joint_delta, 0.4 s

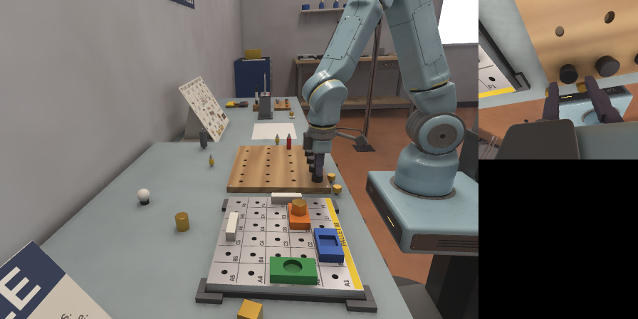R joints 7 17 32 134 -27 38 30, 378 124 42, 0 -1 -100, -1 -100 1, 38. Torso joints 464. Base. Camera 489 820 359, 13 -92 -38, -99 -12 -5

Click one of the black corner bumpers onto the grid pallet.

R497503497501498494505500 B500500500
